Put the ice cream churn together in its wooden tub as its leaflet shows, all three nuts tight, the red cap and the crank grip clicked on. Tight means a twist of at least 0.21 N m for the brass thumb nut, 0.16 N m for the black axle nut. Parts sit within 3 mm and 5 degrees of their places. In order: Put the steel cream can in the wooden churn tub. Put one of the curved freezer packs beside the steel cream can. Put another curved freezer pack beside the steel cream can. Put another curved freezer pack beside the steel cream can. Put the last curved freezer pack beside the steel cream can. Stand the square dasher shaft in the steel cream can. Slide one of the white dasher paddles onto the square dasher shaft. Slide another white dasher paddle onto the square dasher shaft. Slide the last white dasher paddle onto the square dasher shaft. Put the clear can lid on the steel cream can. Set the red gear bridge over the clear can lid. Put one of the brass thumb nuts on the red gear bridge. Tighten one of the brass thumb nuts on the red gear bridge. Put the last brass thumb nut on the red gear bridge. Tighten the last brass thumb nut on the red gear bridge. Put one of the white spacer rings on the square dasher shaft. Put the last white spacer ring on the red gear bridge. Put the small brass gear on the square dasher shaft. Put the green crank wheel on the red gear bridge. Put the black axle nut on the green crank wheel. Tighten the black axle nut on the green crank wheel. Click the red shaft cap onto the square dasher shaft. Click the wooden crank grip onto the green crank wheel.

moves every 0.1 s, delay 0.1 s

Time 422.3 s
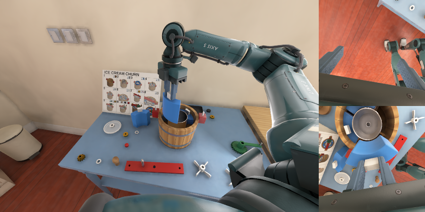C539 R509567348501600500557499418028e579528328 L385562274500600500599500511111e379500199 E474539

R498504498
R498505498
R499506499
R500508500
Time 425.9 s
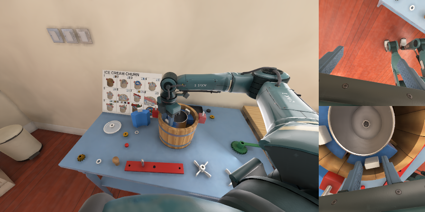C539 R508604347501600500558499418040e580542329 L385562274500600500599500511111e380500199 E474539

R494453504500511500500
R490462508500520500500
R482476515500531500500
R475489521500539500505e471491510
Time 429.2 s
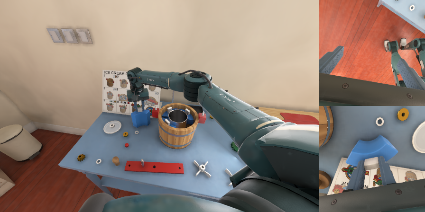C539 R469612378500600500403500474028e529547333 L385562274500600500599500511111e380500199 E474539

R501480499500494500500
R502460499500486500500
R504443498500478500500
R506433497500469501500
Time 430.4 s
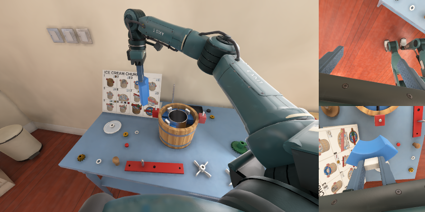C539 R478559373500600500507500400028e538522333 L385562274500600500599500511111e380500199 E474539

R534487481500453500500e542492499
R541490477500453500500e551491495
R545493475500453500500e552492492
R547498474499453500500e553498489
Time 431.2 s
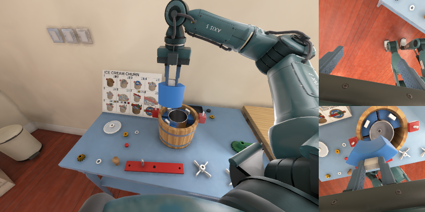C539 R513556354500600501599500490028e578521327 L385562274500600500599500511111e379500199 E474539

R542518477499457500500e541518479
R535518481499464499500
R527517485500472499500
R516514491500482500500
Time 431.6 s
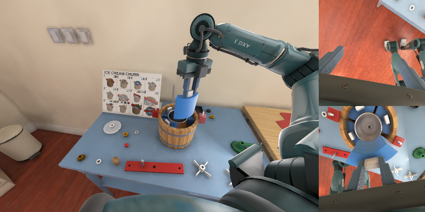C539 R529563345500600500589500546028e595529319 L385562274500600500599500511111e379500199 E474539

R508509495500491500500
R503504498
hold
hold
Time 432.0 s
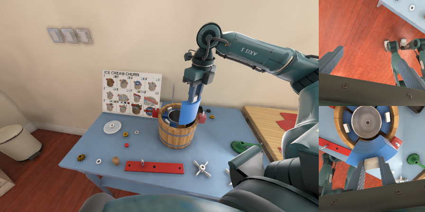C539 R532567343501600500582499557028e600532315 L385562274500600500599500511111e379500199 E474539

R499505501500500501500
R499510501
R500513500499499500500
R500513499
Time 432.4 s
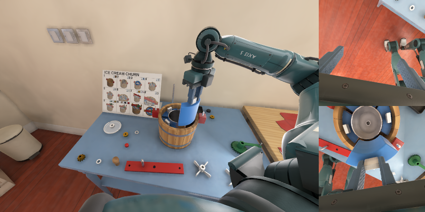C539 R532570343500600500582500557028e600533315 L385562274500600500599500511111e379500199 E474539

R500515500500500500500
R500519500
R500525500
R500529500
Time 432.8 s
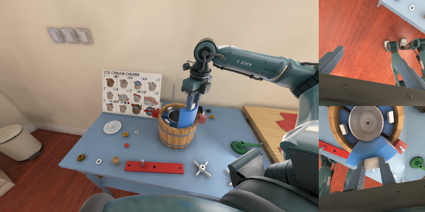C539 R532578343500600500582500558028e601535314 L385562274500600500599500511111e379500199 E474539

R500524500
R500517500
R500515500
R499518500
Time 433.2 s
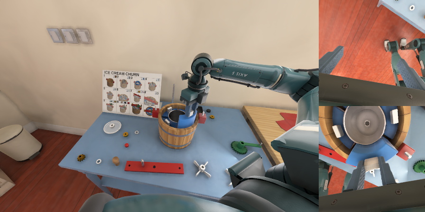C539 R532588344500600500582500558028e602537314 L385562274500600500599500511111e379500199 E474539

R499524500
R499529500e499504500
R500531500e499504501
R500528500e499505501
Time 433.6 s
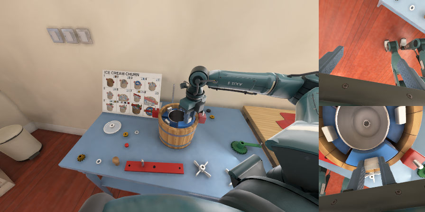C539 R532600343500600500582500558028e602540314 L385562274500600500599500511111e379500199 E474539

R500520500e499504501
R499510501
R499503501
hold
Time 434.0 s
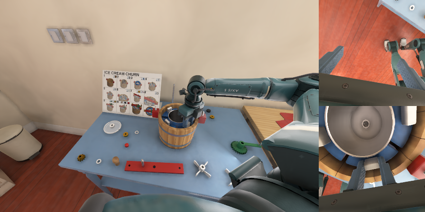C539 R532607344500600499581500558028e601541315 L385562274500600500599500511111e379500199 E474539

hold
R500500501500500500500
hold
hold
hold
R500499500
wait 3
R500500500500500500515
R500500500500500500512
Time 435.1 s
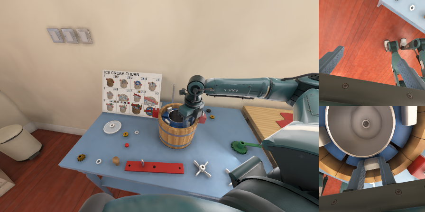C539 R532607343500600499581500558028e601541315 L385562274500600500599500511111e379500199 E474539

hold
hold
R500499500
R500494500500501500500
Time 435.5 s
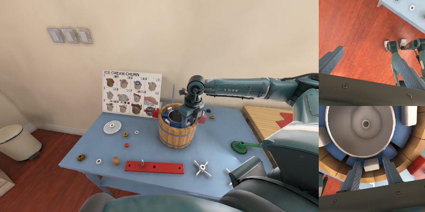C539 R532607343500600500581500558043e601541315 L385562274500600500599500511111e380500199 E474539

R501484502500502501500
R506469506500504501500
R512459511500507500494
R521462520500512500500
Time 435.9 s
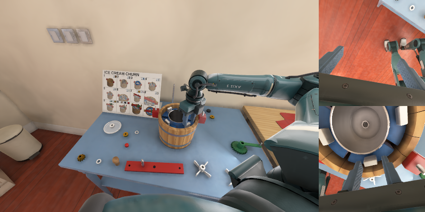C539 R533600345500600500583501556040e602540314 L385562274500600500599500511111e380500199 E474539

R529472530500517500500
R537488537500520500500
R540503540500521499500
R537514537500518499500
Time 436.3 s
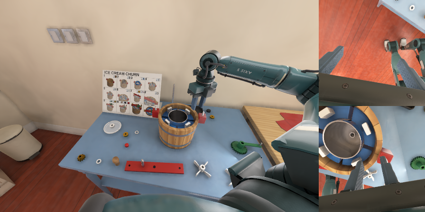C539 R545587356499600500594501535034e605538311 L385562274500600500599500511111e380500199 E474539

R529517530500515500500
R520514520500510500500
R512509512501506500500
R505505506
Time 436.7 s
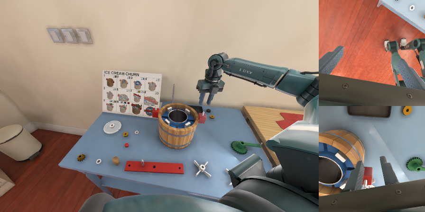C539 R558593369499600499599501513034e605539310 L385562274500600500599500511111e379500199 E474539

hold
hold
hold
hold
hold
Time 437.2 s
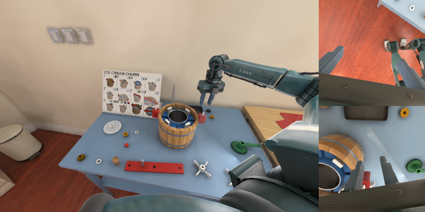C539 R559594371500600500599500511034e605540310 L385562274500600500599500511111e380500199 E474539

R499500500
hold
R499500500
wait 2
B501501501
B505505509
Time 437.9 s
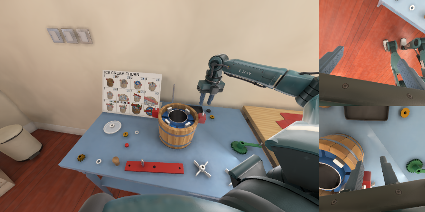C539 R559594371500600500599500511034e605540311 L385562274500600500599500511111e380500199 E474539

B511513522
B518522535
B523528544
B526531548
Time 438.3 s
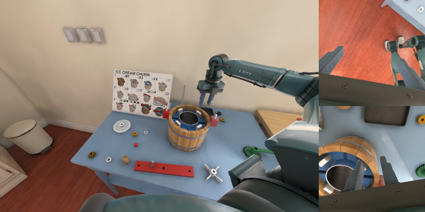C539 R559594371499600500599501512034e608540308 L385562274500600500599500511111e381500200 E474539

B525529546
B520524539
B514517527
R502500499500500500500 B507508513
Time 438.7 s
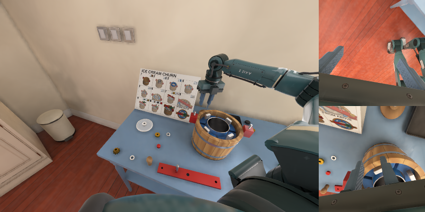C539 R559594371500600500599500512034e608540309 L385562274500600500599500511111e381500200 E474539

hold
hold
hold
hold
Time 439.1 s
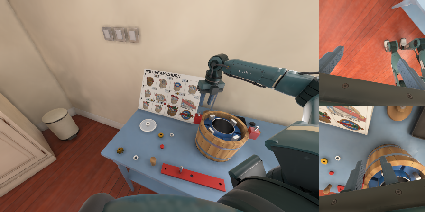C539 R559594371500600500599500511034e605540311 L385562274500600500599500511111e379500199 E474539

hold
hold
R506497506500503500494
R514492514500508500500
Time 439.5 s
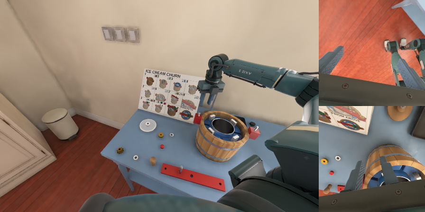C539 R559594371500600500599500511034e605540311 L385562274500600500599500511111e379500199 E474539

R525486524500513500500
R534481533500518500500
R539480538500521500500
R538482538500521500500
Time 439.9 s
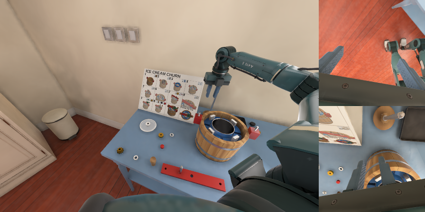C539 R571588382500600500599500489028e603539313 L385562274500600500599500511111e379500199 E474539

R534486533500518500500
R527490527501514499500
R519495519501510499500
R512498512501506499500
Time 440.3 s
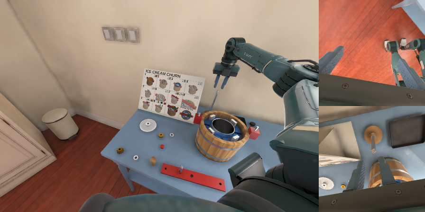C539 R584583395499600500594500466028e594537320 L385562274500600500599500511111e379500199 E474539

R506499506
R502500502500501500500
hold
hold
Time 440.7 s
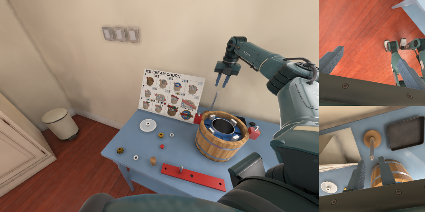C539 R586582397499600500592500462028e591536323 L385562274500600500599500511111e380500199 E474539

hold
hold
R501500500
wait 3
R500500499500506500500
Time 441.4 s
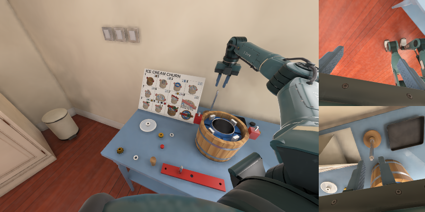C539 R586582397500600500592500462028e591536323 L385562274500600500599500511111e380500199 E474539

R500500499500513500500
R500500499500524499500
R499500500500534499500
R499500500499539500500
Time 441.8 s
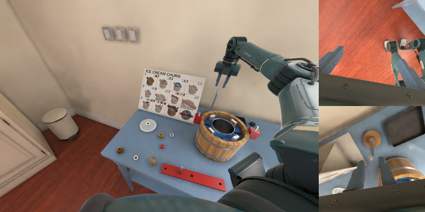C539 R586582397500600500579500439028e592536322 L385562274500600500599500511111e380500199 E474539

R499500499499540501500
R499500499500540500500
R500500499500539500500e503497497
R500500500500533500500
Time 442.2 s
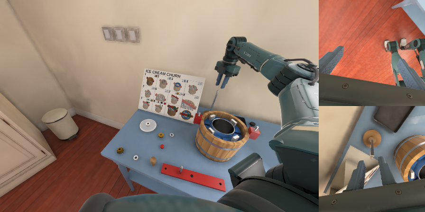C539 R586582397500600500532500405028e592536322 L385562274500600500599500511111e379500199 E474539

R499499500500526500500
R499500500499518500500
R500500499499511500500
R500500499500505500500
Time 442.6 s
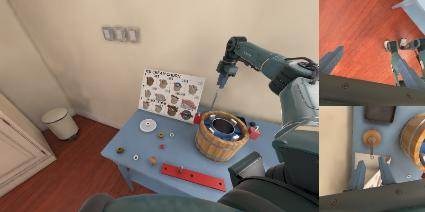C539 R586582397500600500498500400028e592536322 L385562274500600500599500511111e380500199 E474539

R500500500
hold
hold
R500508500
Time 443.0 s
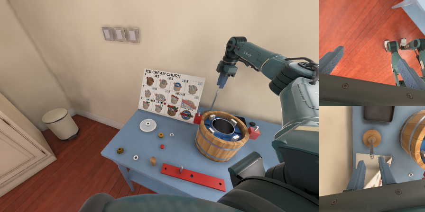C539 R586582397500600500495500400028e592536322 L385562274500600500599500511111e380500199 E474539

R499517500
R500528500
R500535500
R500537500
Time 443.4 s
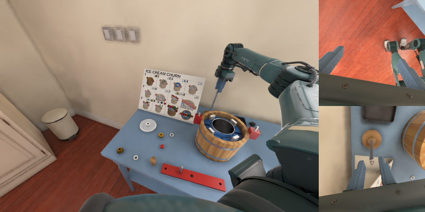C539 R586591397500600500496500400028e593538322 L385562274500600500599500511111e380500199 E474539

R500533501
R500523501
R500512500
R499504500
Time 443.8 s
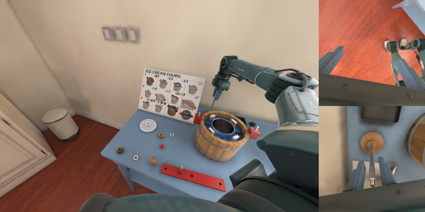C539 R586603397500600500496500400028e592543322 L385562274500600500599500511111e380500199 E474539

hold
R500500500
R500500500500500500472
hold
hold
